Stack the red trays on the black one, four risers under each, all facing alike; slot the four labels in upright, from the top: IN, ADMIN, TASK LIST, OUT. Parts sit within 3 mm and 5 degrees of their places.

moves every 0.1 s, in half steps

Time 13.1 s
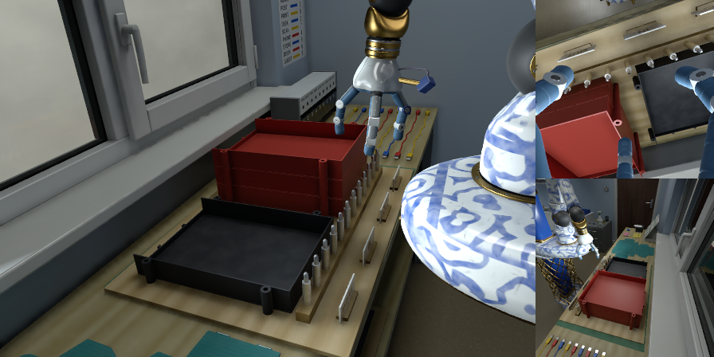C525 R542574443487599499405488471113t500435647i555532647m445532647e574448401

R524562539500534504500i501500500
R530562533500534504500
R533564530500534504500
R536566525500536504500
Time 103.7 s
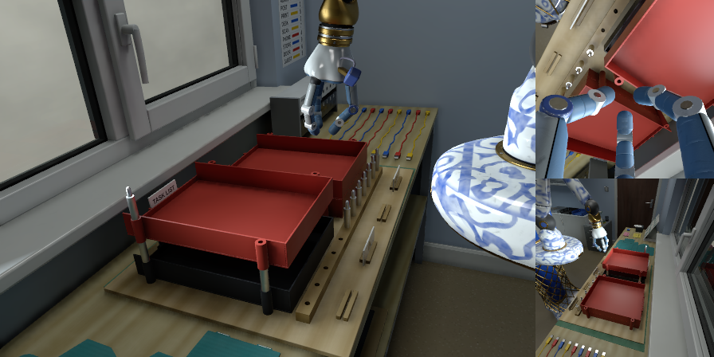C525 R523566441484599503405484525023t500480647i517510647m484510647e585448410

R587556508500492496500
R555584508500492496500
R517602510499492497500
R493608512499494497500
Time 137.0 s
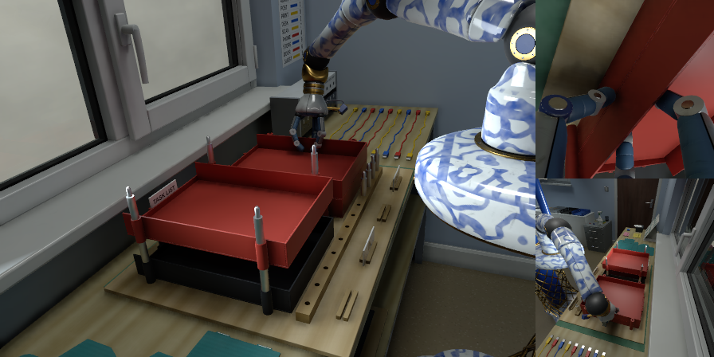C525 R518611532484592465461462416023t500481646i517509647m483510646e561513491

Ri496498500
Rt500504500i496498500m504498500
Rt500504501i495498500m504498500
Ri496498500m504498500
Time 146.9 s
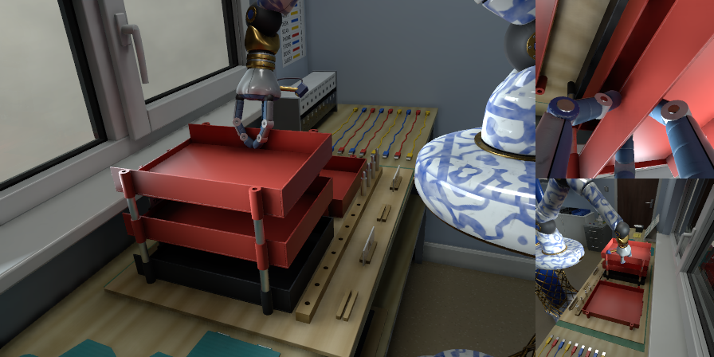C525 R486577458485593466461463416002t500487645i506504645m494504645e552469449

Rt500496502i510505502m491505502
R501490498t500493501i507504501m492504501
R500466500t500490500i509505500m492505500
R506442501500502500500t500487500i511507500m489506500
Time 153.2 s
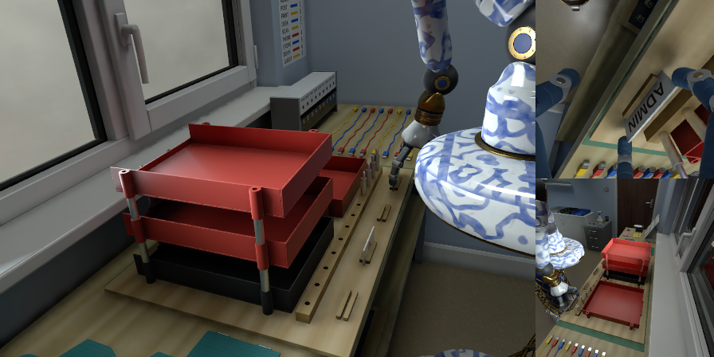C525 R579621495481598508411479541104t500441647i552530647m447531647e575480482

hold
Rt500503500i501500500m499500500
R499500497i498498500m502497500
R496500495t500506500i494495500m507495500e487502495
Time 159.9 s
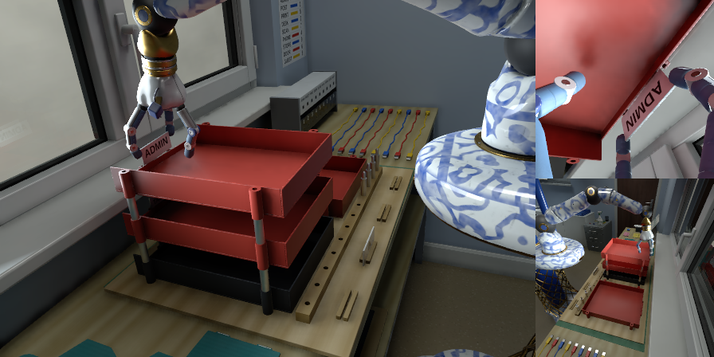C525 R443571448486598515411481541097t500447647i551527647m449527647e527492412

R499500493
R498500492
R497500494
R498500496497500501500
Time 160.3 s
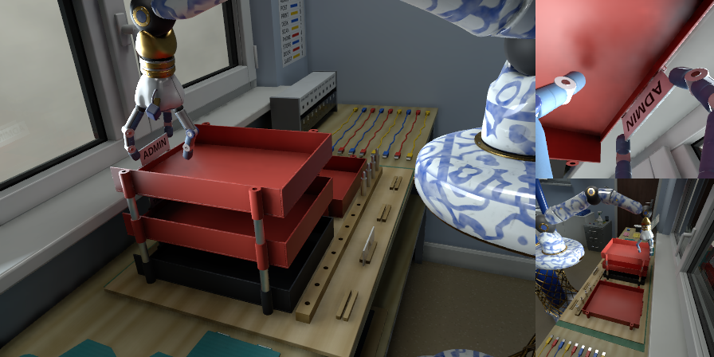C525 R443571446486598515411481541097t500447647i551527647m449527647e527492411

R500502500494500503500
R501502503493500505500
R502504504494500503500
R501504503495498502500
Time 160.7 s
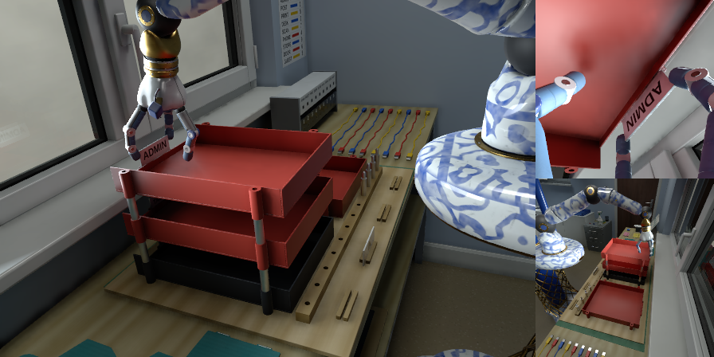C525 R443572446483598510411481541097t500447647i551527647m449527647e528491413

R501506503
R499508502
R499508502
R499506502
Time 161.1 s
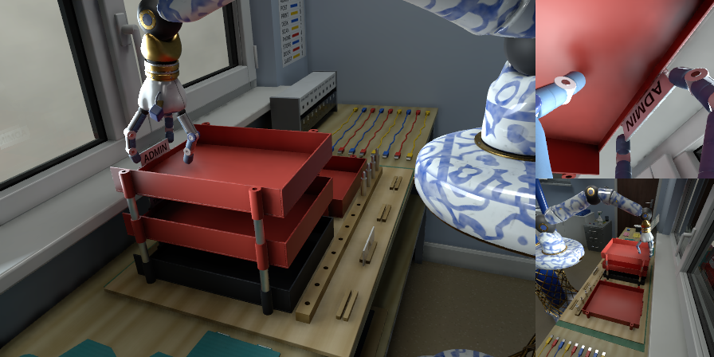C525 R442574446483598509411481541097t500447647i551527647m449527647e527492414

hold
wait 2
Rt500499500i495499501m505500500
Rt500495500i499501500m501502500
Rt500491500i503504500m497504500
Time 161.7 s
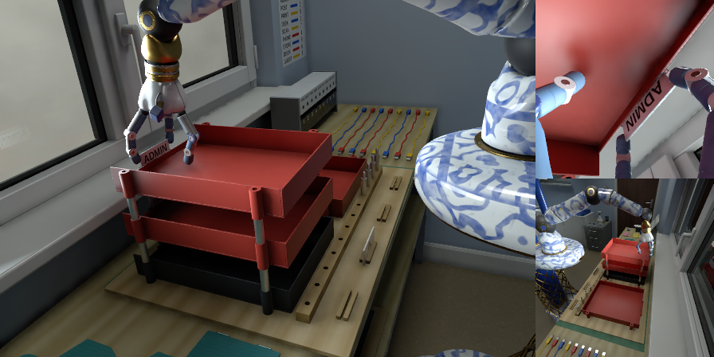C525 R442574447483598509411481541098t500446647i552528647m449528647e527492414

Rt500490500i504504500m496504500
Ri504504500m496504500
Ri502502500
Rm499501500
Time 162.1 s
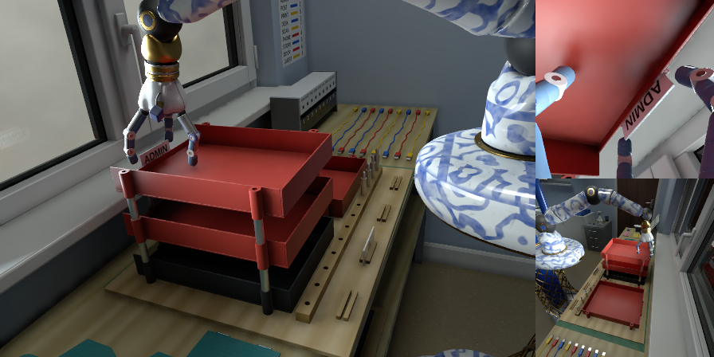C525 R442574447483598509411481541112t500436647i556532647m445532647e527492414

hold
R506488497t500509500i496497500m504498500
R516466493t500513500i491495500m509495500
R535450499i490494500m509494500e529452482
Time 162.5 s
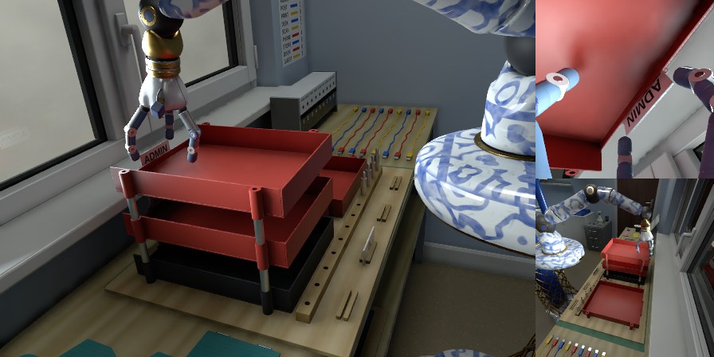C525 R444571446483598509411481541102t500443647i552530647m448530647e529489413

R564446513498502499500i490494500m509494500e544434483
R584454527t500503500i490494500m510494500
R597468539498500496500t500503500i490494500m510495500
R601480545t500505500i490494500m510494500
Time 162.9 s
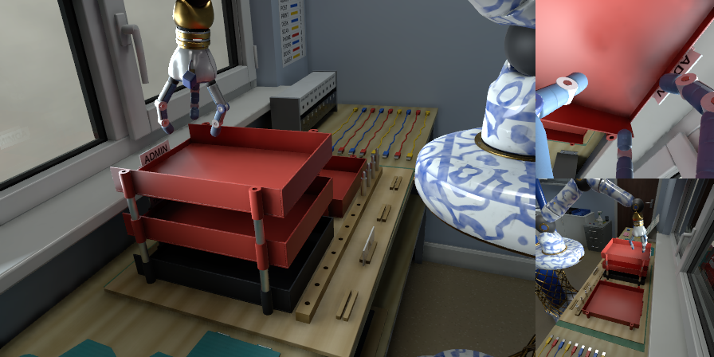C525 R457562450483598508411481542082t500450647i542524647m458524647e540474411

R603482549498500495500t500508500i489494500m511494500
R606486548t500512500i489494500m511494500
R607496547498500495500t500512500i489494500m511494500
R604510543498500495500t500513500i489494500m511493500
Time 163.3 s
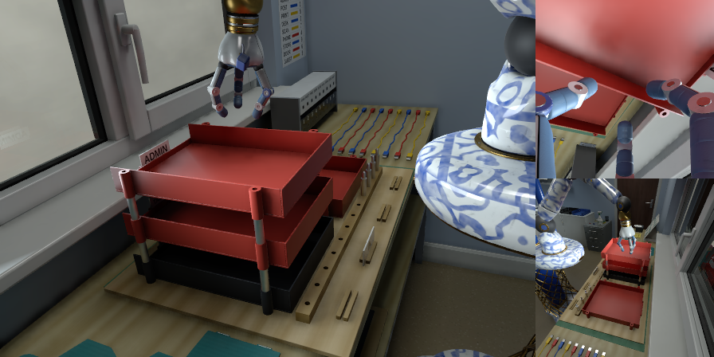C525 R483559460485599507411484541053t500462647i528516647m472517647e553461415

R604526540498500495500t500513500i489494500m511493500
R599540533498500495500t500513500i495497500m506497500e528482516
R594554528m503498499
R592564524498500496500t500504498i494496497m507496497
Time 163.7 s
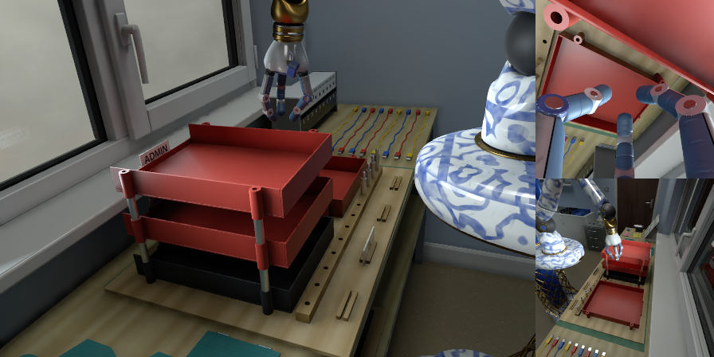C525 R502565467487599506410486541030t500476647i519511647m481511647e560457420

R590566523498500496500t500503500i498499500m502499500
R588568522498500495500t500503499i497498499m503499499
R587568521t500505499i496498498m504498498
R588568520499500497500t500501500i500500501m499500500
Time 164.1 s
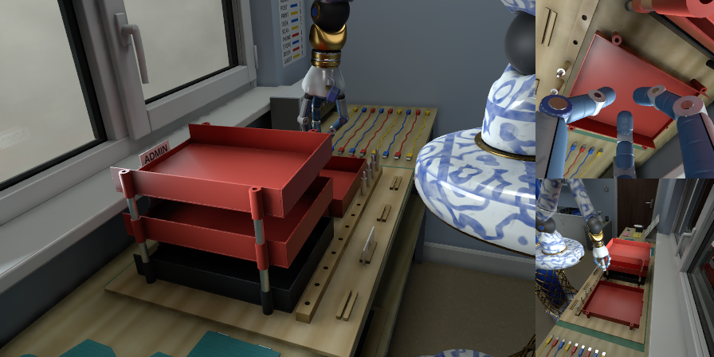C525 R523582472490599504410489541020t500481646i515509646m485509645e561457428

R589566521499500497500
R587564521498500496500
R582566521498500496500i501501500m499501501
R566562517499500497500
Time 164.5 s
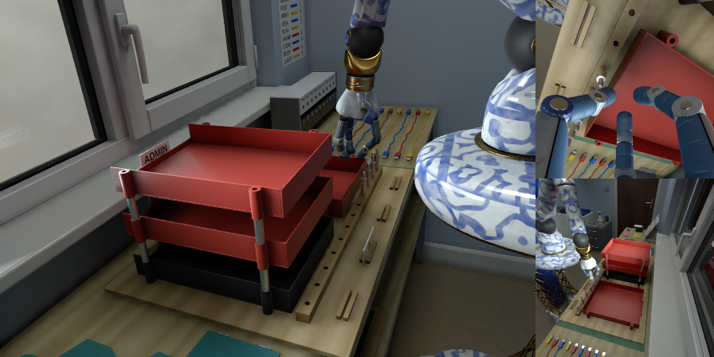C525 R542596477491600503410491542022t500481646i516509647m483509646e561460443

R539552508
R517536503
hold
R502502501
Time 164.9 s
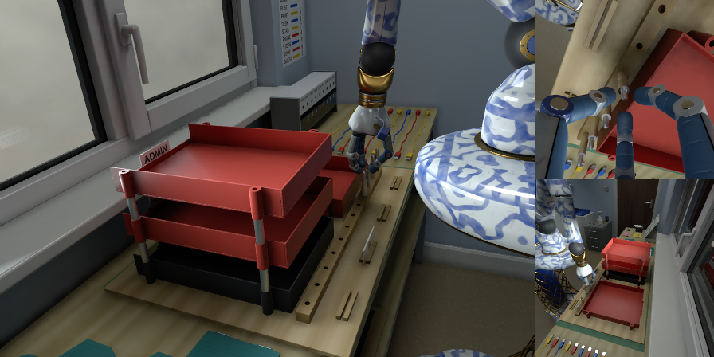C525 R547604478492600503409492542023t500481646i517510646m483510647e563464454

R500500500
hold
hold
R499520502
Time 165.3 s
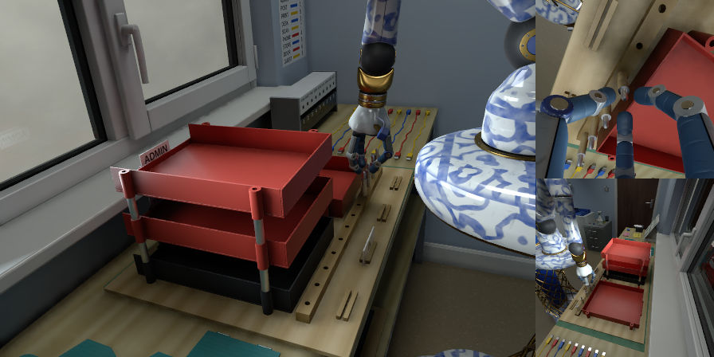C525 R547604478492600503409492542023t500481646i517510646m483510647e563464454

R498540503
R499548502
R498540499
R498522499
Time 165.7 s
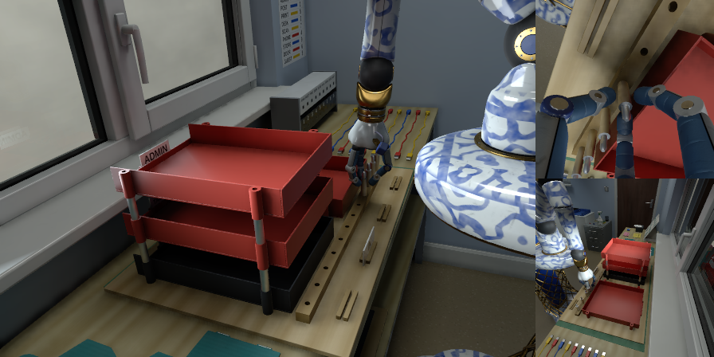C525 R547613478492600503409492542023t500481646i517510646m483510647e564471466

R500506500
hold
Rt500502500i498499500m502499500
R500500500t500504500i496497500m504497500
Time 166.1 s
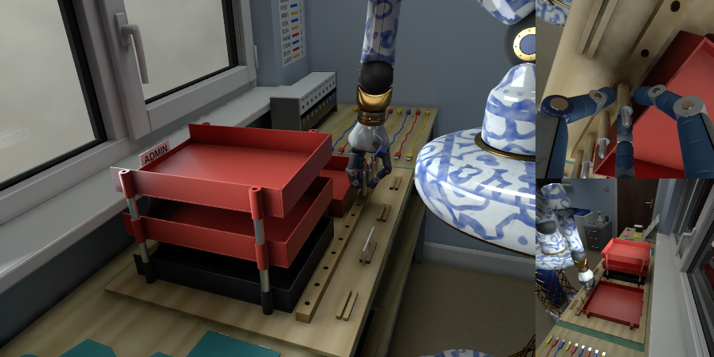C525 R547614478492600503409491542022t500481646i516510646m484510647e565472467

Rt500504500
Rt500504500i496497500m504497500
Rt500504500i496498500m505498500
Rt500504500i496498500m505498500
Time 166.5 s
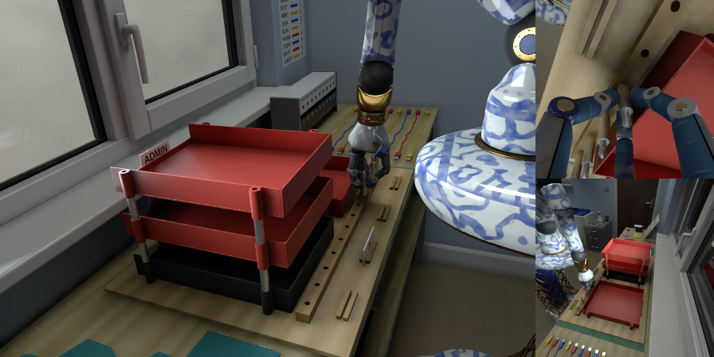C525 R547614478492600503409491542012t500486647i512507647m488507647e565472467

Rt500501500i498499499m502499499
Rt500505497i491495495m508495495
Rt500511494i485491490m515491490
Rt500515491i481489487m519489487
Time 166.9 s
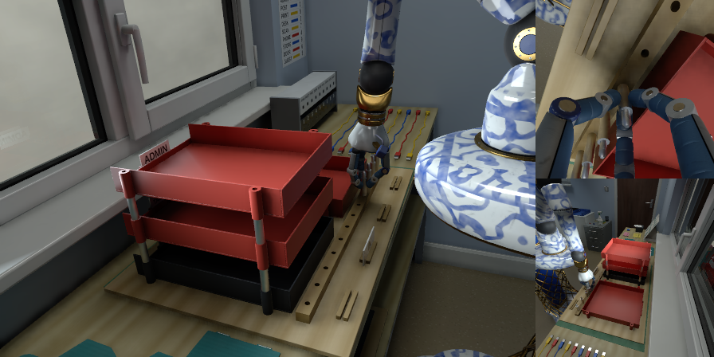C525 R547614478492600503409491542009t500487646i511506646m489506646e565472467

R500496500t500514492m518490488
R500476500
R497452501t500513493
R482428499e464454390
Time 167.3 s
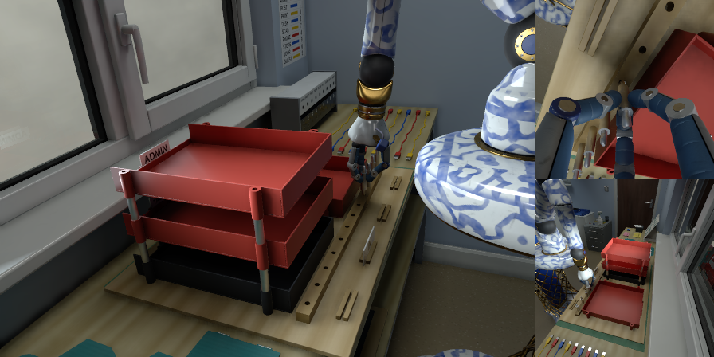C525 R547609478492600503409491542008t500488646i511506646m490506646e563467461

R463418497e462458373
R433422497e468474386
R417436497499500497500
R407442498
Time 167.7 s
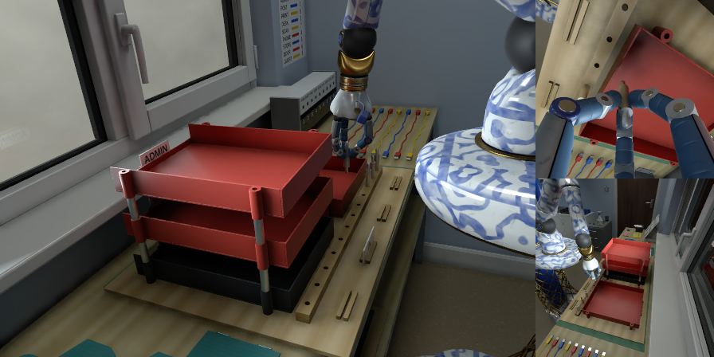C525 R535593477492600502409492542008t500488646i511506646m490506646e556461437

R402444498
R403444496
R403446496
R403446496
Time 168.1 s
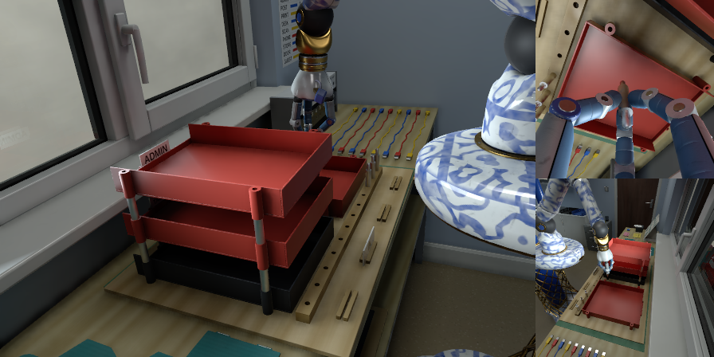C525 R516583477493600502409493542008t500488646i511506646m490506646e552462427

R405444497
R407444498500500500500
R405446497
R404446494e467530493
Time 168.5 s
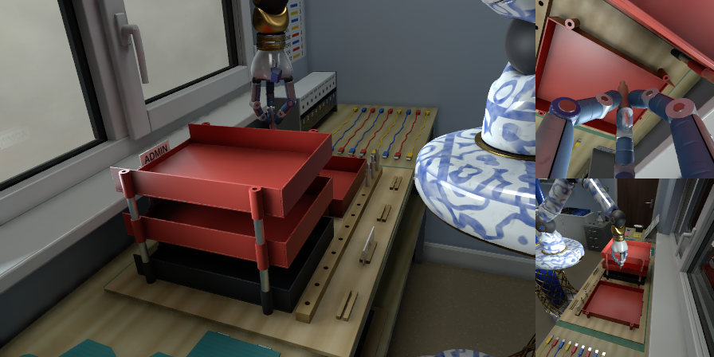C525 R493569476494600502409494542008t500488646i511506646m490506646e547466424

R406444495e465534496
R405444497
R405446497
R410450497
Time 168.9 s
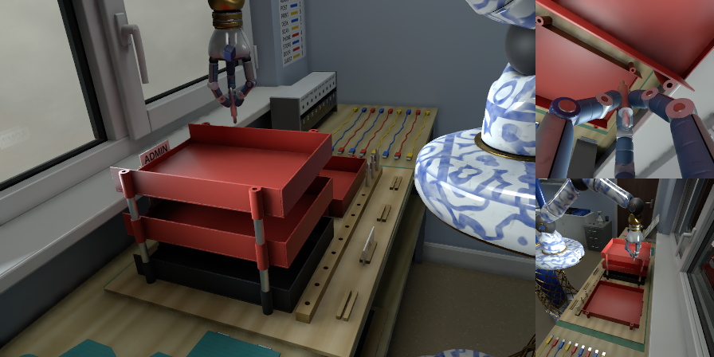C525 R473557475494600502409494542008t500488646i511506646m490506646e539475425

R414456497500500500500
R441488499
R468520500499500502500
R488520500
